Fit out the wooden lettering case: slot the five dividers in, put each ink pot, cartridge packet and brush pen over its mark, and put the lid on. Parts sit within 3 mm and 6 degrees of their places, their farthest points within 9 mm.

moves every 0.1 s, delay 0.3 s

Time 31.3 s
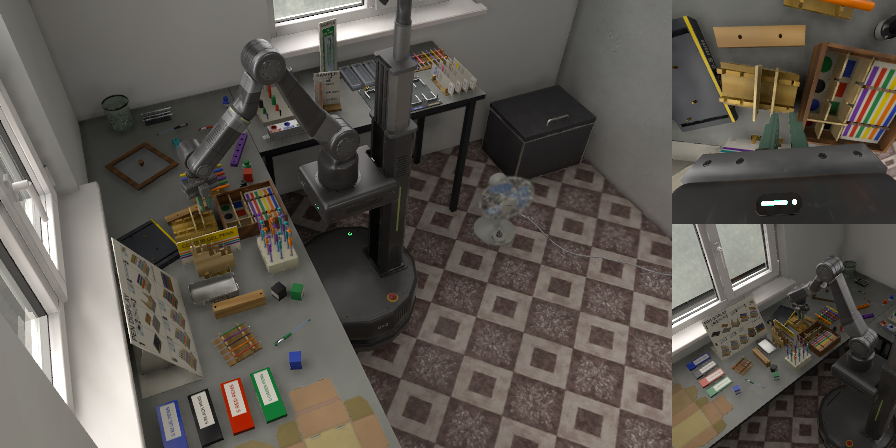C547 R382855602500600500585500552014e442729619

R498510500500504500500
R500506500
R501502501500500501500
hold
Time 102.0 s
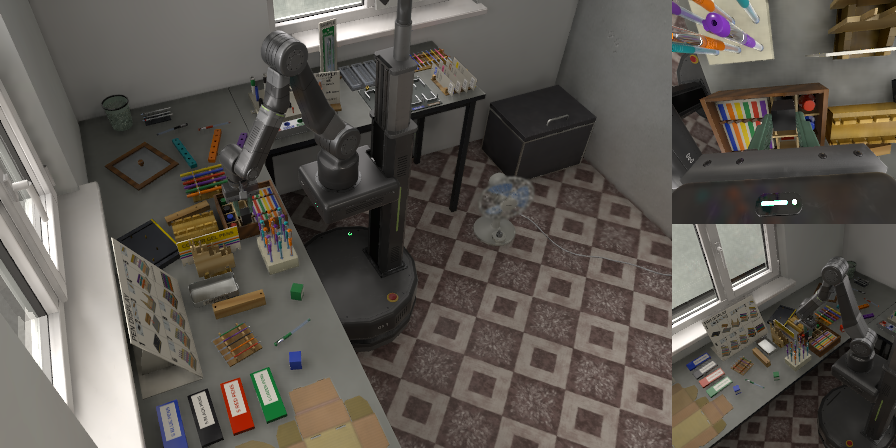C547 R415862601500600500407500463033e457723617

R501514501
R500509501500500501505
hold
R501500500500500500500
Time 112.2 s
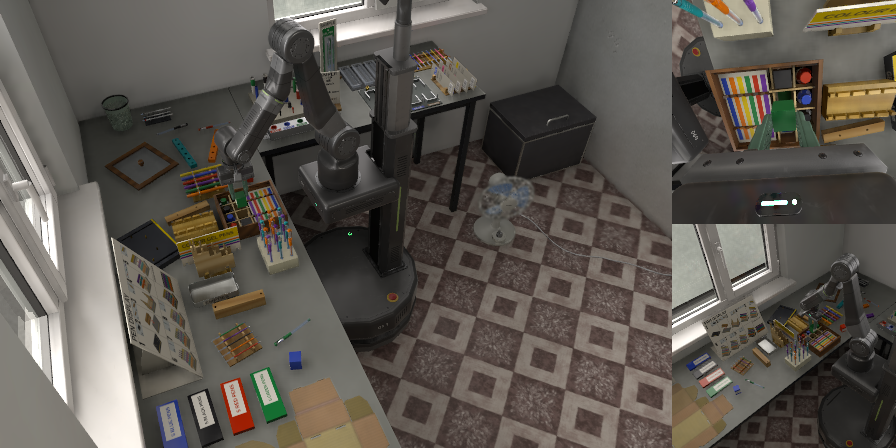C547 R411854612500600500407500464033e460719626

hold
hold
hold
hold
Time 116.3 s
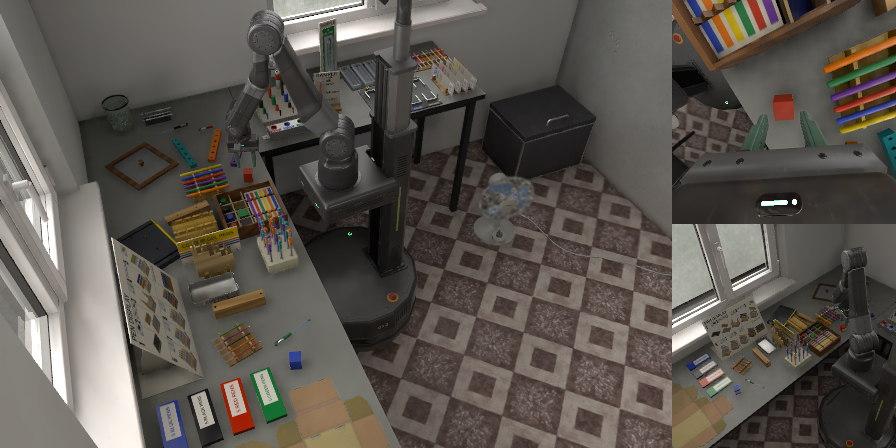C547 R409867669500600500400500494046e443724651

hold
R501500499
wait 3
R501504499
R501509499
R501513499
R501514499
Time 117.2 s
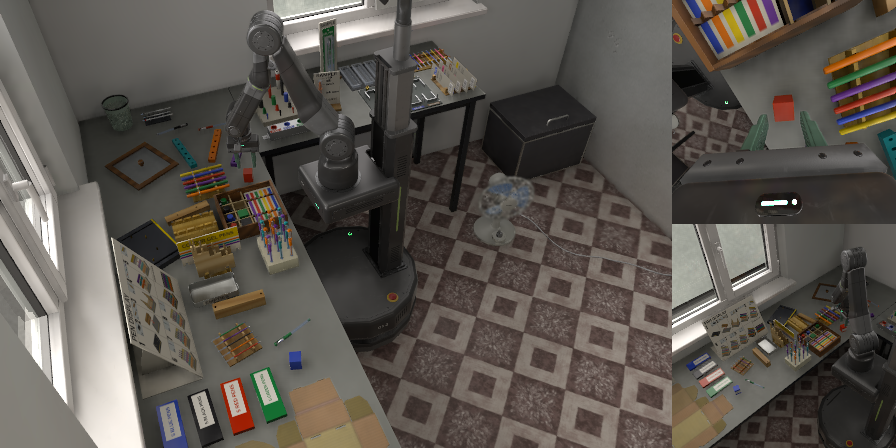C547 R410867668500600500400500494046e443724651

R501511499
R500506500
R501502500
hold
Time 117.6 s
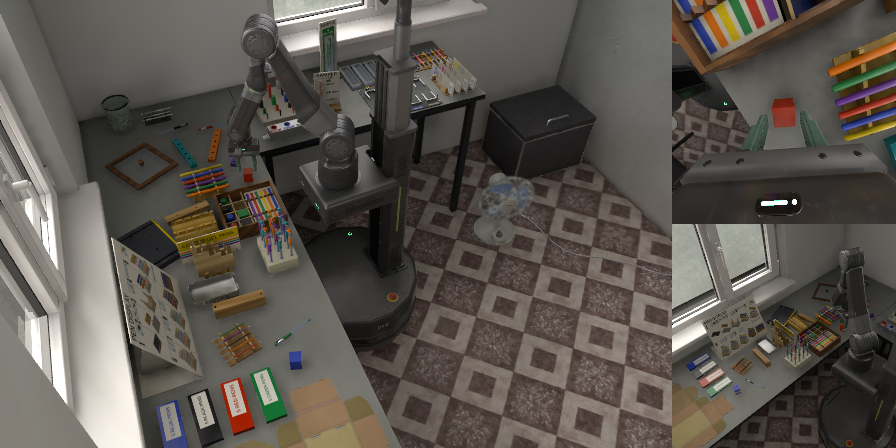C547 R410873668500600500400500494046e437728651

R501500500
R500500500500500500497
hold
hold
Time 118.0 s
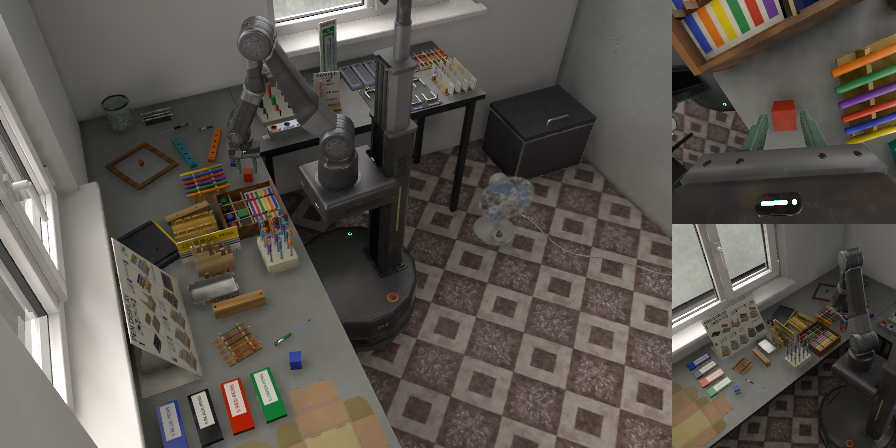C547 R410874668500600500400500494046e436728651

R501499499500500500497
hold
R501499500500500500497
hold
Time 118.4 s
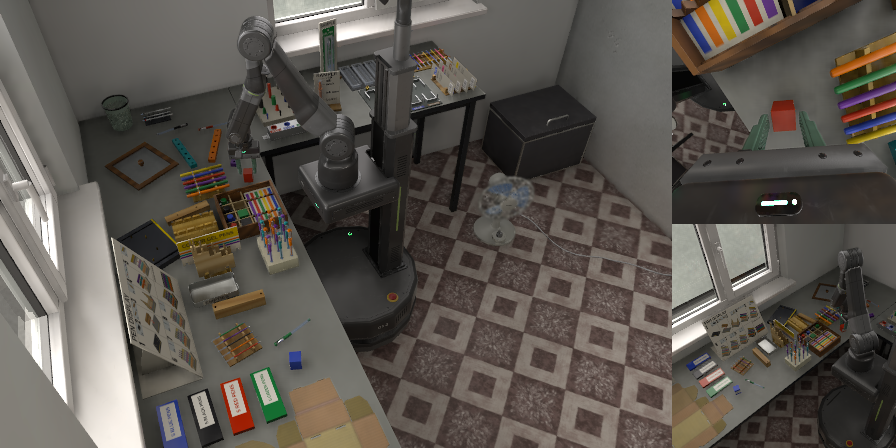C547 R410874668500600500400500494040e436728651

R501500500500500500497
hold
R501500500500500500497
hold
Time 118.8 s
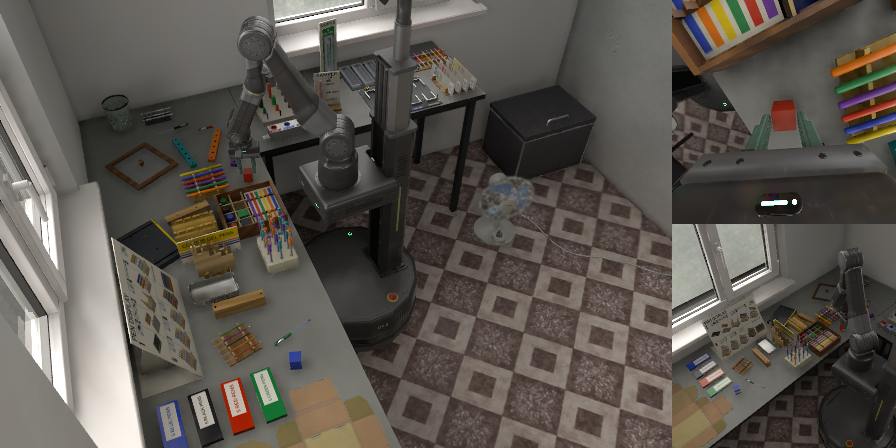C547 R410874668500600500400500494034e436728651

R500499499500500501497
hold
R501499500500500500500
R501499500500500500497
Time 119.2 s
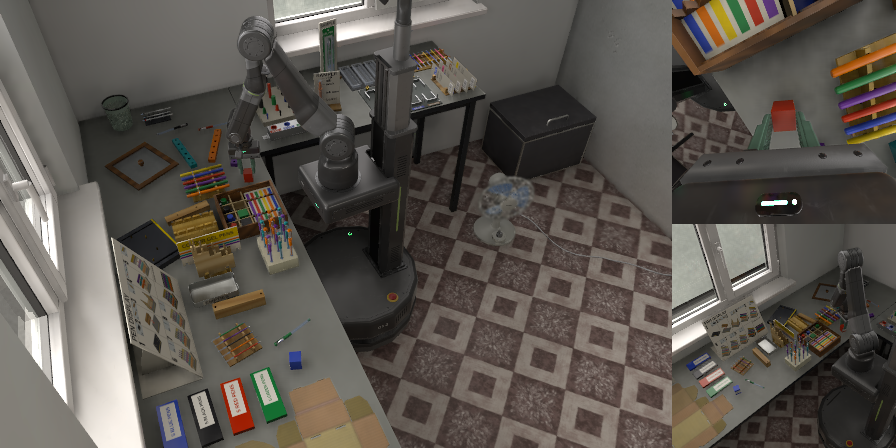C547 R410874668500600500400500494033e436728651

hold
hold
R501492500
R501482499
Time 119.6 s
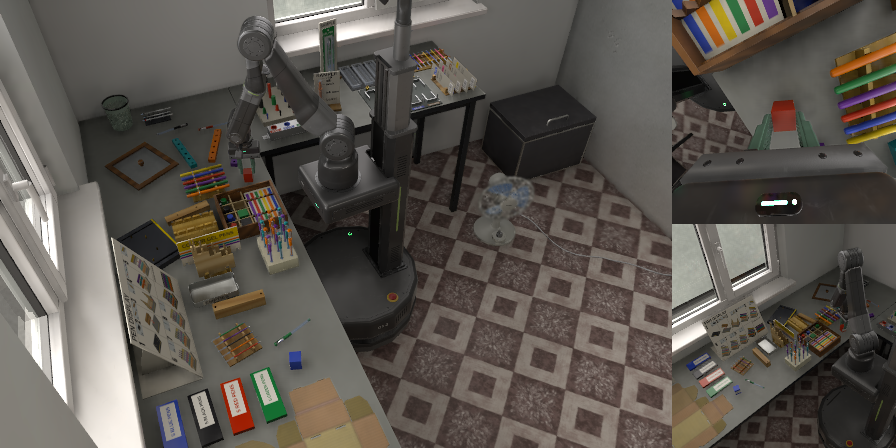C547 R410874668500600500400500494033e436728651

R501470496500499500500
R500462489500498500500
R499465474500495500500
R499474460500492500500
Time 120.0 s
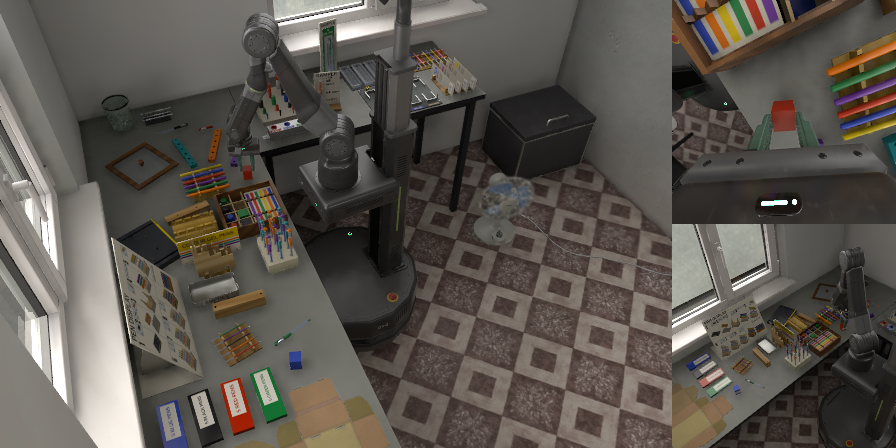C547 R410867668500600500400500494033e443724650

R498482452500491500500
R498487450500491500500
R498491449500490500500
R498494448499490500500
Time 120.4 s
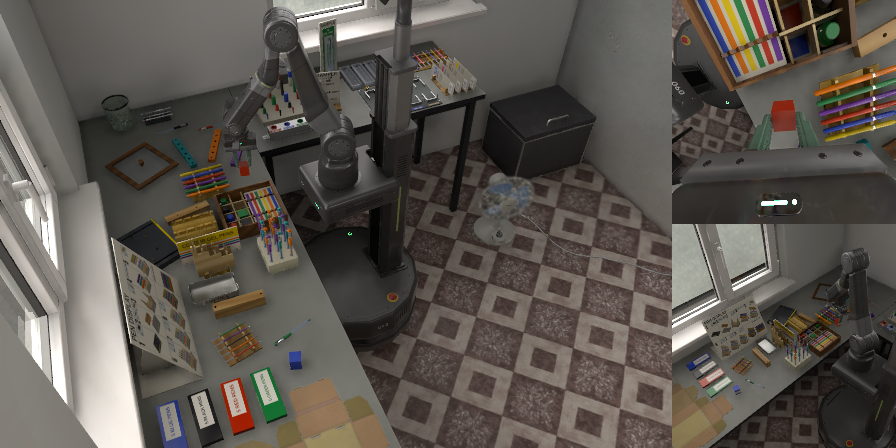C547 R409855653500600500401500484033e457718643

R498498450499490500500
R498503455499491500500
R498509468499494500500
R499513482499497500500
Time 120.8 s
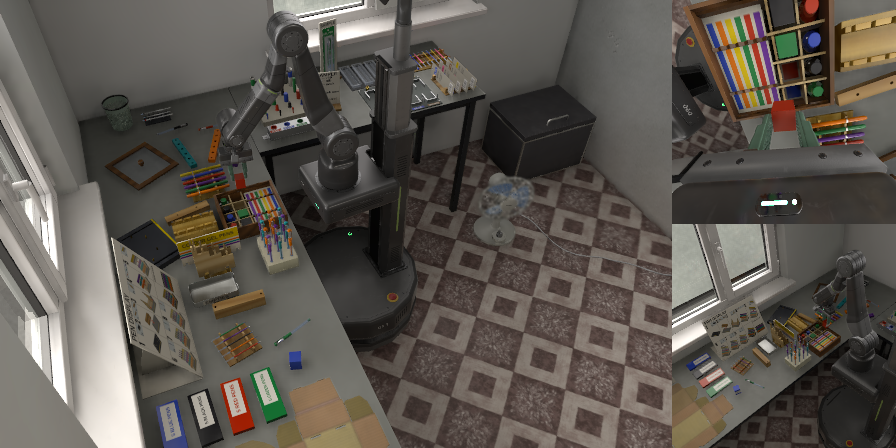C547 R408852631500600500405500470033e460717635

R500512493
R500507499500499500500
hold
hold
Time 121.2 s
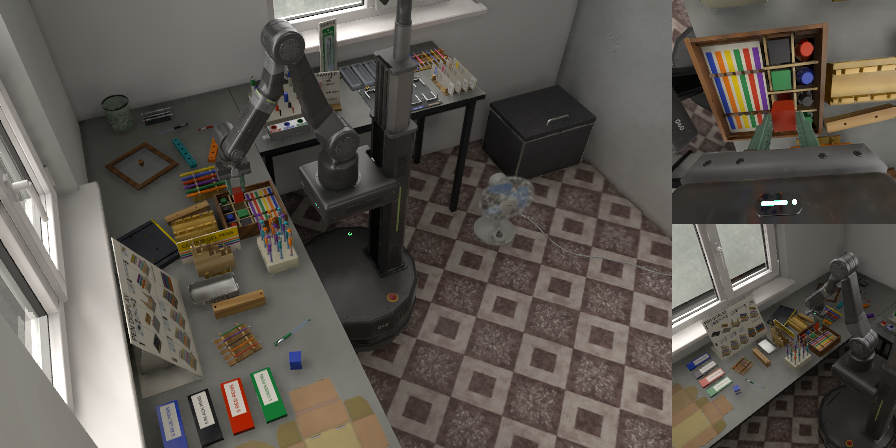C547 R407857622500600500407500464033e456720629

hold
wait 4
R501506501
R501513501
R501519501
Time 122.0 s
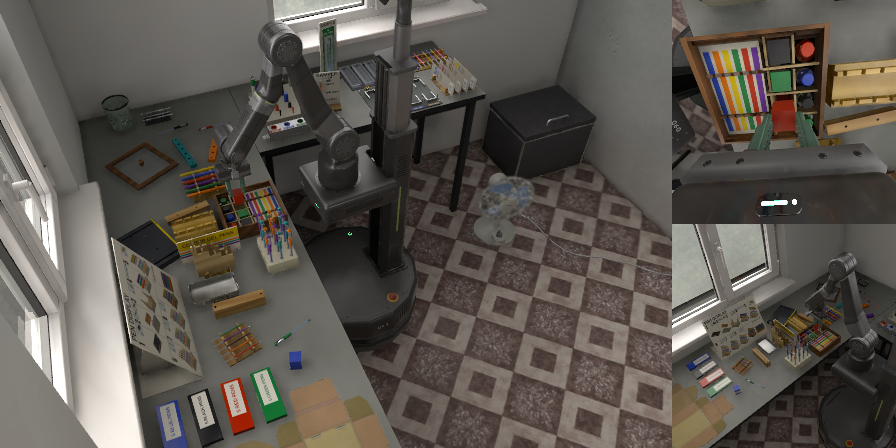C547 R407857622500600500407500463033e456720629

R501522500
R500522500
R500519500
R501514500
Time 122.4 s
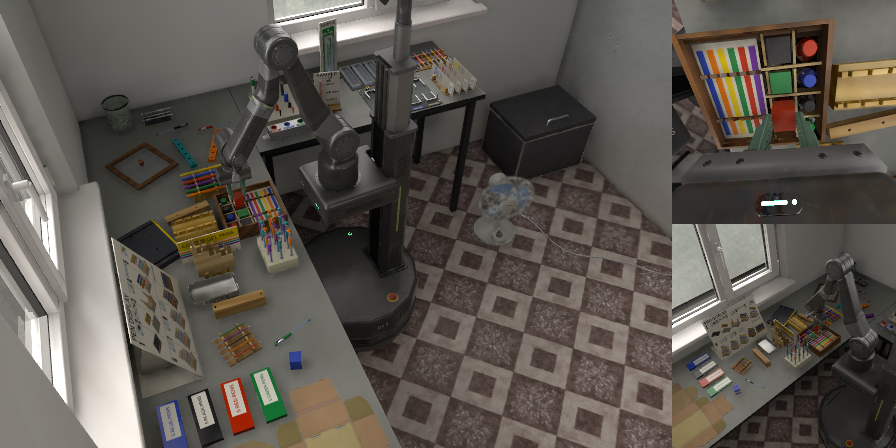C547 R407864622500600500407500463033e449724625

R501509500500501500505
hold
R501501501
R501500501
